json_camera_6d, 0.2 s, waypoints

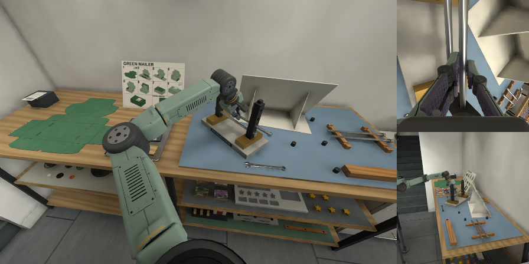R 187 -86 725, 42 35 84, 66 -75 -1, 10. Base. Camera 560, 0 -75 -66
{"arm": {"position": [0.187, -0.086, 0.725], "rotation": [-0.627, -0.557, 0.544, 0.659, -0.752, -0.010], "gripper": 0.010}, "base": [0.000, 0.000, 0.000]}

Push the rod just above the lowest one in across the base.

{"arm": {"position": [0.181, -0.091, 0.729], "rotation": [-0.628, -0.556, 0.545, 0.658, -0.753, -0.010], "gripper": 0.000}, "base": [0.000, 0.000, 0.001]}
